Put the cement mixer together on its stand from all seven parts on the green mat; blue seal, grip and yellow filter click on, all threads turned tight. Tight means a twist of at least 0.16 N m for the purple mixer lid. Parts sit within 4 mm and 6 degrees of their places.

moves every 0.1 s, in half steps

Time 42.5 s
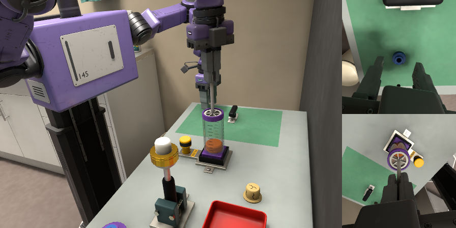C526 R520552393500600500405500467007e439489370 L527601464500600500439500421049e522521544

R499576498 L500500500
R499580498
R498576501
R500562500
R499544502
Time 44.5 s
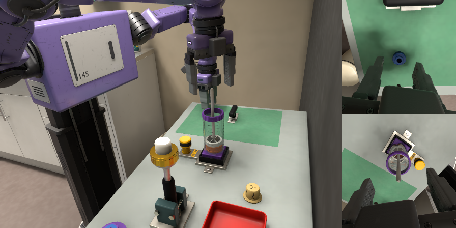C526 R519553393500600500405500468087e439491369 L527601464500600500439500421049e522521544

R438420470e435446475
R410468453
R391514443
R383546439501504502500
R384562441501512502500
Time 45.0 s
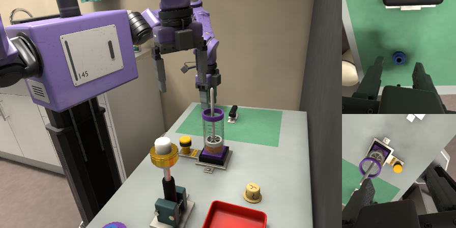C526 R499550383501600500405500469087e422483358 L526601464500600500439500421049e522520544

R387572444501524502500
R391576445501532502500
R393578443500538500500
R396580440501540502500
R401580434501542502500
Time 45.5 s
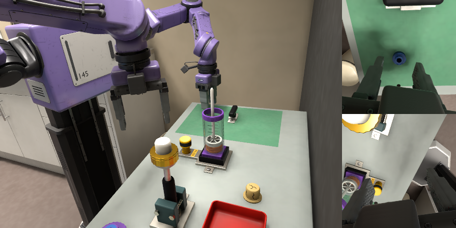C526 R477566370501600500400501492087e402488345 L527601464500600500439500421049e522520544

R407580428499540502500e414534468
R414578422498540501500e416538474
R426576413498540501500e423540478
R443574400500540500500
R460572389501540502500
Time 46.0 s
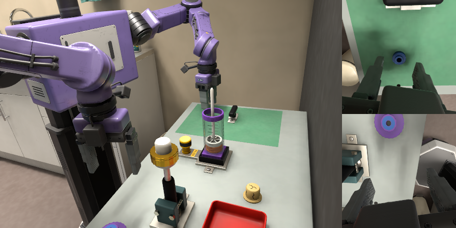C526 R461582352501600500402501522087e384497339 L526601464500600500439500421049e522521544

R477572382501540502500
R489568395499536502500
R496562418498530501500
R499546451498520501500
R499524475
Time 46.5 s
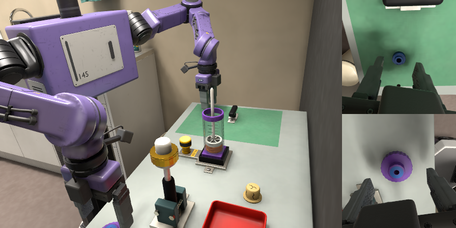C526 R458596334500600501410499543087e382504336 L527601464500600500439500421049e522521544

R500508492
hold
hold
R502514499
R504530499
R504548499
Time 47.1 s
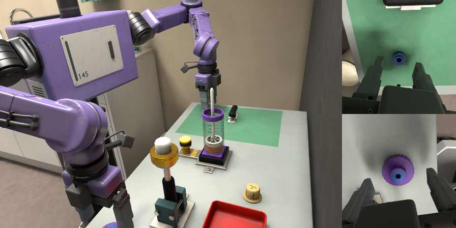C526 R458598334500600500410500544087e384506335 L526601464500600500439500421049e522521544

R504556499
R502552499
R500540500
R500524500
R500510500
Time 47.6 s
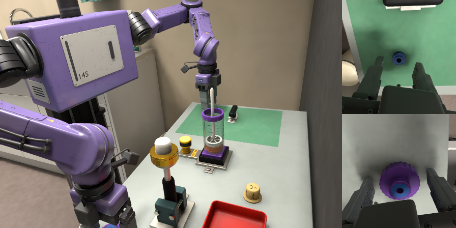C526 R459608334500600500410499544087e387509334 L527601464500600500439500421049e522521544

hold
R500498500499500498460
R500500500499500498460
R500500500500500500460
R500500500500500500490
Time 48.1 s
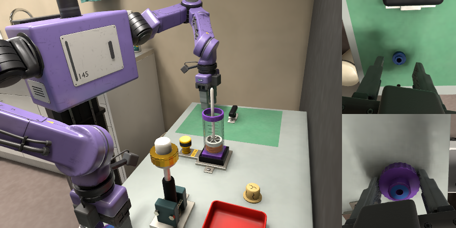C526 R459608334500600500410500544062e387509334 L527601464500600500439500421049e522521544

R500500500500500500490
R500500500500500500490
hold
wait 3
R500476506500494500500
R500450516500488500500
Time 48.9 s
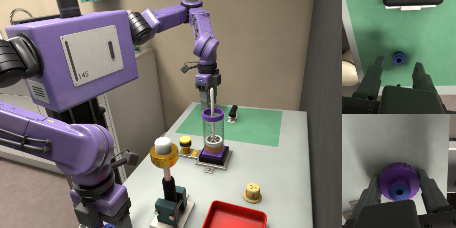C526 R459606334500600500409500542062e387509334 L527601464500600500439500421049e522521544

R502424545500478500500
R504414574500470500500
R508416602500462500500
R515420612500460500500
R531424610501460502500
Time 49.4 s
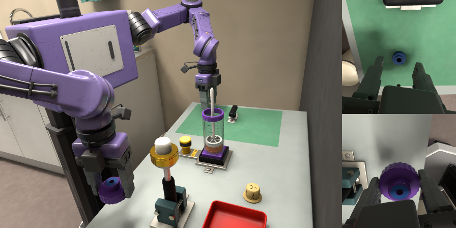C526 R461589351501600499402501520062e385501337 L526601464500600500439500421049e522521544

R549422601501462502500
R567420589501460502500
R579418582500460500500
R588416575502460499500
R594418569502460499500
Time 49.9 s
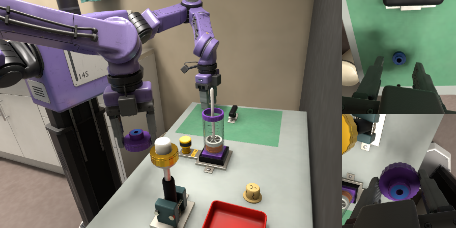C526 R475572369500600499400500491062e399491343 L527601464500600500439500421049e522521544

R596418562502462499500
R599420557502462499500
R601420555502462499500
R602422554500460500500
R604424554499460498500
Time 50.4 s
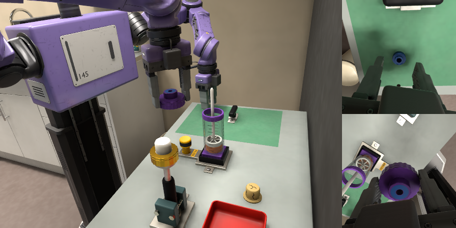C526 R497555381499600500407499463062e417486353 L527601464500600500439500421049e522521544

R607430555499460498500
R609444555501462498500
R604462554499464498500
R582494541499470498500
R553520527499478498500
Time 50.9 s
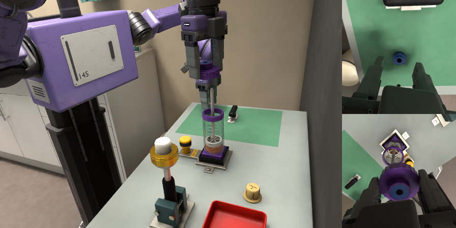C526 R518546392500600500420499440062e436487369 L527601464500600500439500421049e522521544

R526526509499486498500
R508516500
R499504498500498500500
hold
hold
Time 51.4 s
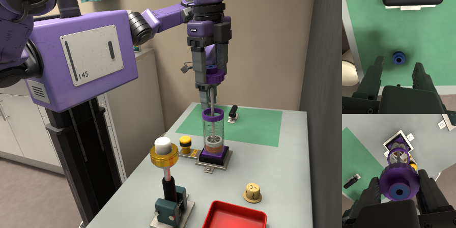C526 R520549393500600500422500437062e439489370 L526601464500600500439500421049e522521544

R500518500
R500532500
R499542498
R499540498
R500548500
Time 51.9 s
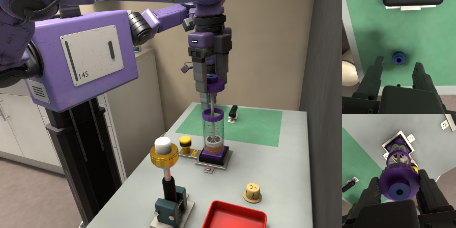C526 R520556393500600500422500437062e440491369 L527601464500600500439500421049e522521544

R500558500e508518492
R500566500e510522491
R500566500e508522492
R500554500
R498540501
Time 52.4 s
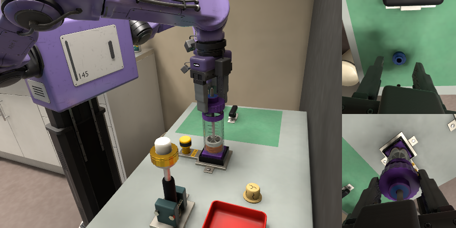C526 R520569393500600500422500437062e442496367 L527601464500600500439500421049e522520544

R500528500
R498524501
R500516500
hold
hold
hold
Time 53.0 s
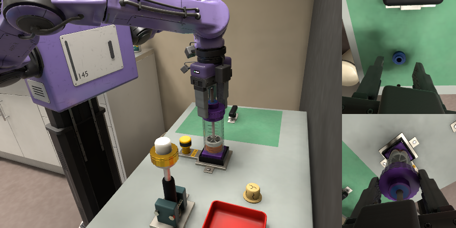C526 R520572393500600500422500437062e442498367 L526601464500600500439500421049e522520544

R500506500500544500500
R500506500500588500500
R500506500500624500500
R500506500500634500500e500492506
R500506500500636500500
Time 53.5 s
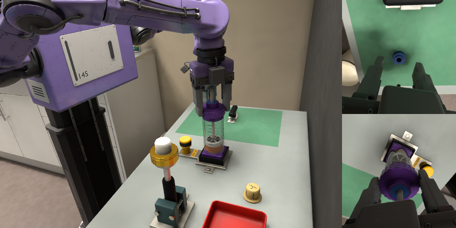C526 R520572393500600500401500490062e442497367 L526601464500600500439500421049e522520544

R500506500500636500500
R500506500500636500500
R500506500500636500500
R500506500500636500500e500492508
R500506500500636500500
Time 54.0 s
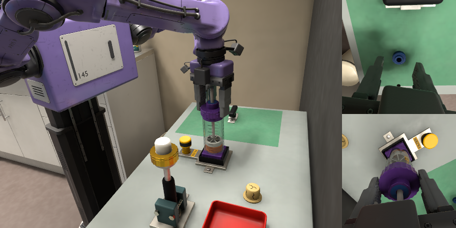C526 R520572393500600500437500577062e442496368 L526601464500600500439500421049e522520544

R500506500500636500500
R500506500500636500500
R500506500500638500500e501490512
R500506500500638500500
R500506500500636500500
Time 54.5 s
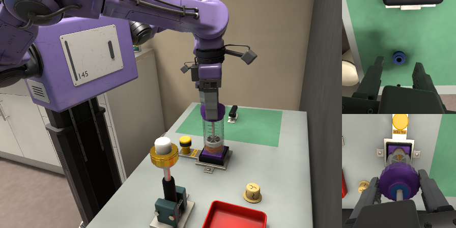C526 R520572393500600500530500595062e442493370 L526601464500600500439500421049e522520544

R502506499500636500500
R500506500500636500500
R500506500500636500500e501486518
R500506500500636500500
R500506500500636500500
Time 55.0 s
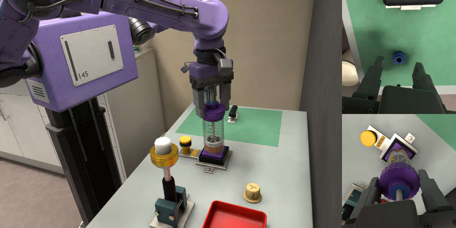C526 R520572393500600500596500527062e442491373 L526601464500600500439500421049e522521544

R499506498500636500500
R499506498500636500500
R499506498500636500500e503486524
R499506498500630500500
R499506498500594500500
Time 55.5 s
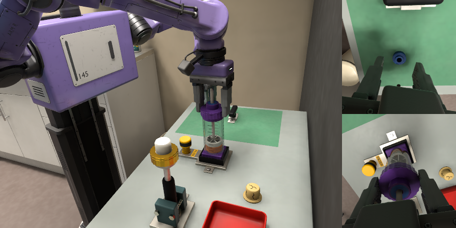C526 R520572393500600500576500435062e443488378 L526601464500600500439500421049e522521544

hold
hold
hold
hold
R500506500500500500515
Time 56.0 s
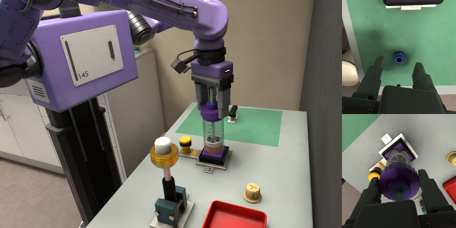C526 R520572393500600500560500420062e443487379 L526601464500600500439500421049e522521544

hold
hold
hold
R498498501500476500500
R498498501500432500500
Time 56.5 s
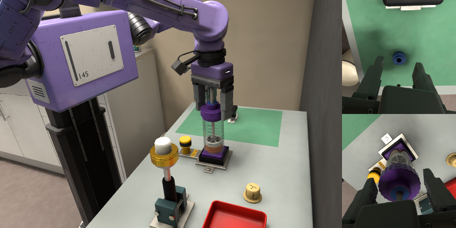C526 R520573393500600500565500424077e443488379 L527601464500600500439500421049e522521544

R499500498500390500500
R499500498500366500500
R499500498500360500500
R500500500500360500500e500512485
R500500500500360500500
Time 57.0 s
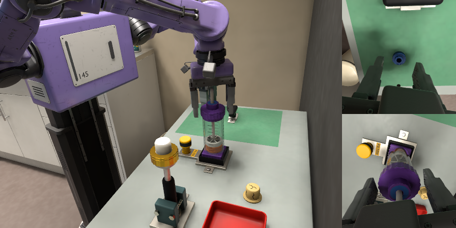C526 R520573393500600500600500510077e442491374 L527601464500600500439500421049e522521544

R500500500500358500500
R500500500500358500500
R500500500500358500500
R500500500500360500500
R500500500500358500500e499508490
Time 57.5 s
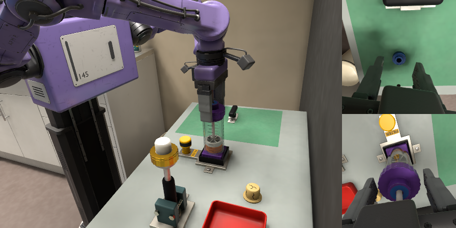C526 R520573393500600500542500591077e443494371 L527601464500600500439500421049e522521544

R498500501500358500500
R500500500500358500500
R500500500500360500500
R500500500500360500500
R500500500500360500500
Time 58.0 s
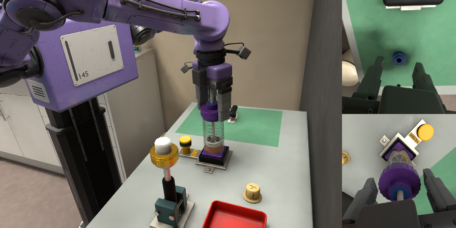C526 R520573393500600500444500583077e443496368 L527601464500600500439500421049e522521544

R500500500500358500500e498506494
R500500500500358500500
R498500501500358500500
R498500501501358502500
R498500501501358502500
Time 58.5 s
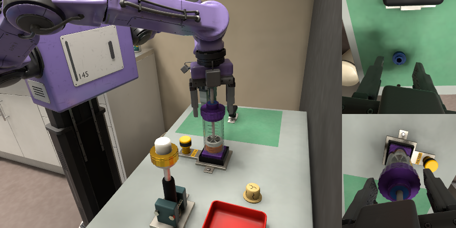C526 R520573393500600500400500493077e442498367 L527601464500600500439500421049e522521544

R500500500500358500500
R500500500500360500500
R500500500500384500500e500500500
R499500498500428500500
hold
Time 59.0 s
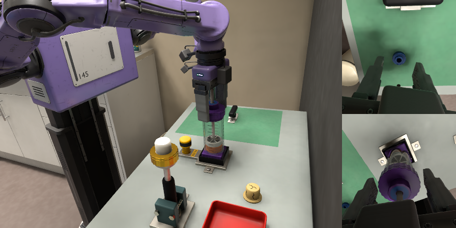C526 R520573393500600500437500422077e442499366 L527601464500600500439500421049e522521544

hold
R500500500500500500483
hold
hold
hold
R500500500500524500500
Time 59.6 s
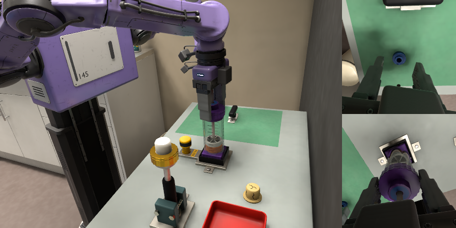C526 R520573393500600500438500421063e442499366 L527601464500600500439500421049e522521544

R500500500500566500496
R500500500500608500500
R500500500500630500500
R501500502500636500500
R501500502500638500500
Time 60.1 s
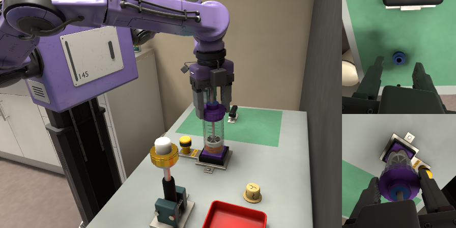C526 R520573393500600500402500479062e443498367 L527601464500600500439500421049e522521544

R500500500500638500500e500490508
R500500500500638500500
R500500500500638500500
R500500500500638500500
R500500500499638498500
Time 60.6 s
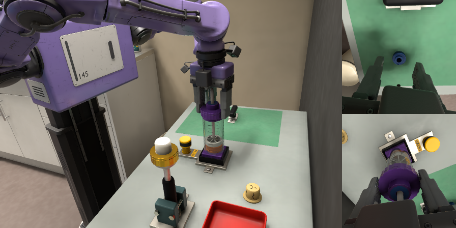C526 R520573393500600500430500572062e443497368 L527601464500600500439500421049e522521544

R500500500499638498500e498488509
R500500500499638498500
R500500500500636500500
R500500500500636500500
R500500500500638500500e500486515
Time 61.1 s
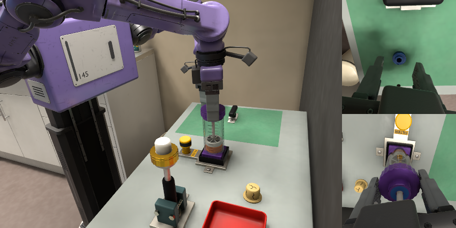C526 R520573393500600500523500597062e443495370 L527601464500600500439500421049e522521544

R500500500500638500500
R500500500500638500500
R500500500500638500500
R500500500500638500500
R500500500500638500500
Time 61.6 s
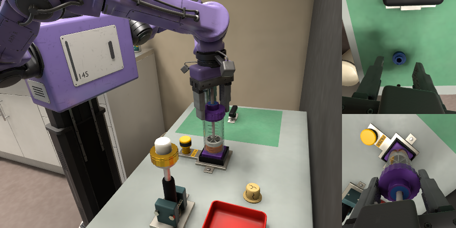C526 R520573393500600500595500532062e443492373 L527601464500600500439500421049e522521544

R500500500500638500500e502484520
R500500500500638500500
R500500500500638500500
R500500500500614500500
R500500500500570500500
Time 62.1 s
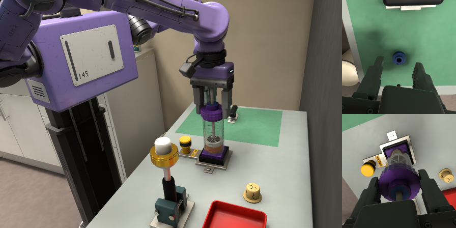C526 R520574393500600500579500438062e443489377 L527601464500600500439500421049e522520544

hold
hold
hold
R498500501500500500515
hold
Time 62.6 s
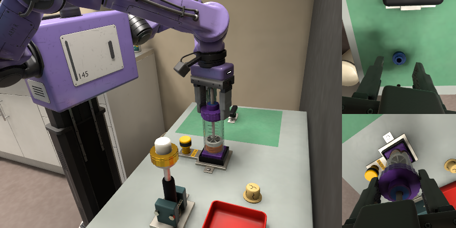C526 R520574393500600500570500429064e443489377 L527601464500600500439500421049e522520544

hold
hold
R499500498500494500500
R499500498500456500500
R500500500500414500500
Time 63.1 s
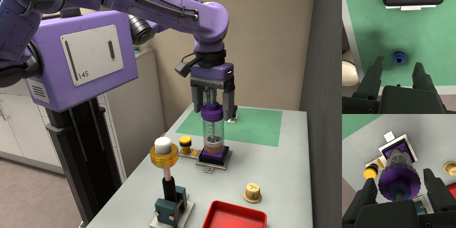C526 R520574393500600500578500438077e443489377 L527601464500600500439500421049e522520544

R500500500500380500500e500510485
R500500500500370500500
R500500500500366500500
R500500500500366500500
R500500500500366500500
